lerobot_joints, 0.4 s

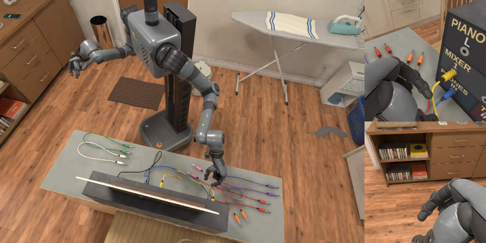R joints -6 21 -19 135 -14 -96 104, 483 -254 169, 46 30 -83, 32 -93 -16, 11, tips 17 27 124, 25 65 125, 6 44 75, -13 40 67. L joints -40 20 52 118 26 -69 88, 168 713 136, 58 6 -82, 38 -90 21, 12, tips 17 -27 123, 25 -66 124, 6 -44 75, -13 -40 67. Torso joints 713. Base. Camera 456 823 1076, -32 -41 -85, -83 56 5
{"right_j1.pos": -6.1, "right_j2.pos": 20.8, "right_j3.pos": -19.4, "right_j4.pos": 134.6, "right_j5.pos": -14.5, "right_j6.pos": -96.0, "right_j7.pos": 104.1, "right_grip.pos": 12, "right_thumb_x.pos": 17.1, "right_thumb_y.pos": 26.8, "right_thumb_z.pos": 123.7, "right_index_x.pos": 25.2, "right_index_y.pos": 65.4, "right_index_z.pos": 124.8, "right_middle_x.pos": 5.6, "right_middle_y.pos": 43.9, "right_middle_z.pos": 74.6, "right_ring_x.pos": -13.1, "right_ring_y.pos": 40.2, "right_ring_z.pos": 66.7, "left_j1.pos": -40.3, "left_j2.pos": 19.7, "left_j3.pos": 52.0, "left_j4.pos": 118.1, "left_j5.pos": 26.5, "left_j6.pos": -68.7, "left_j7.pos": 88.4, "left_grip.pos": 12, "left_thumb_x.pos": 16.8, "left_thumb_y.pos": -26.6, "left_thumb_z.pos": 123.2, "left_index_x.pos": 25.3, "left_index_y.pos": -66.3, "left_index_z.pos": 124.4, "left_middle_x.pos": 5.6, "left_middle_y.pos": -43.7, "left_middle_z.pos": 74.9, "left_ring_x.pos": -13.1, "left_ring_y.pos": -39.9, "left_ring_z.pos": 66.9, "t1.pos": 713.3, "forward.pos": 0.0, "left.pos": 0.0, "turn_left.pos": 0.0}

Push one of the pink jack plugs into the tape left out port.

{"right_j1.pos": -6.1, "right_j2.pos": 20.8, "right_j3.pos": -19.4, "right_j4.pos": 134.6, "right_j5.pos": -14.5, "right_j6.pos": -96.0, "right_j7.pos": 104.1, "right_grip.pos": 12, "right_thumb_x.pos": 17.0, "right_thumb_y.pos": 26.5, "right_thumb_z.pos": 123.8, "right_index_x.pos": 25.4, "right_index_y.pos": 65.3, "right_index_z.pos": 124.8, "right_middle_x.pos": 5.6, "right_middle_y.pos": 43.8, "right_middle_z.pos": 74.1, "right_ring_x.pos": -13.2, "right_ring_y.pos": 40.0, "right_ring_z.pos": 66.6, "left_j1.pos": -46.6, "left_j2.pos": 21.4, "left_j3.pos": 53.0, "left_j4.pos": 116.8, "left_j5.pos": 43.3, "left_j6.pos": -59.7, "left_j7.pos": 69.0, "left_grip.pos": 12, "left_thumb_x.pos": 16.8, "left_thumb_y.pos": -26.7, "left_thumb_z.pos": 123.1, "left_index_x.pos": 25.3, "left_index_y.pos": -66.5, "left_index_z.pos": 124.5, "left_middle_x.pos": 5.6, "left_middle_y.pos": -43.5, "left_middle_z.pos": 74.7, "left_ring_x.pos": -13.3, "left_ring_y.pos": -39.9, "left_ring_z.pos": 67.0, "t1.pos": 713.2, "forward.pos": 0.0, "left.pos": 0.0, "turn_left.pos": 0.0}
